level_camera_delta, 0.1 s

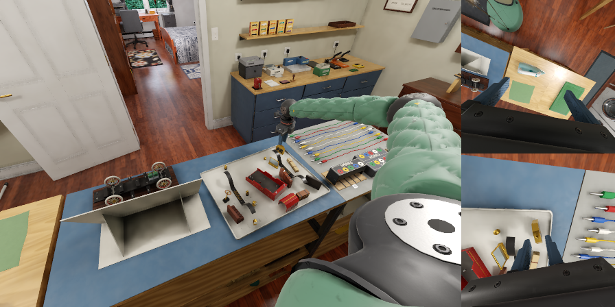R 294 703 898, 0 100 0, 74 0 67, 28. L -767 133 -104, 0 100 0, -83 0 -56, 110. Base. Head -34 41. Camera 790, 0 66 75, 100 0 0

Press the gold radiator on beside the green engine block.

R499502500 L500500500500500500500 B500500500
